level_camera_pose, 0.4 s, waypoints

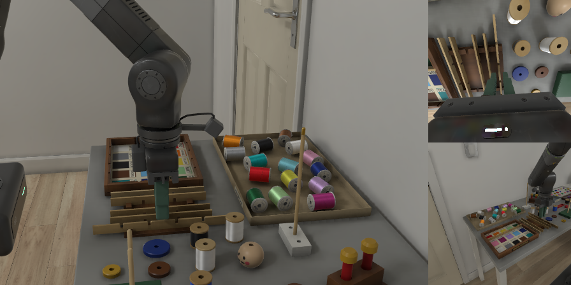R -82 426 748, 0 100 0, 17 0 -98, 14. Base. Camera 471, 0 38 93, 100 -1 0
R479606437500600500517500402014 B500500500

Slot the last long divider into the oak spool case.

R479612437500600500517500402014
